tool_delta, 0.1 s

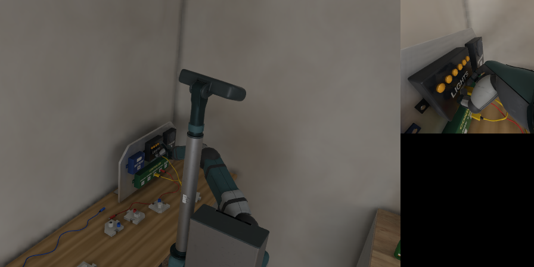R -135 1013 1836, -73 61 30, 38 0 93, 5, tips 21 33 107, 18 61 109, 7 45 63. Base. Camera 2020, 5 42 91, 99 -11 0

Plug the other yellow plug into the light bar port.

R497497502501500500495t500503498i501496498m500500500
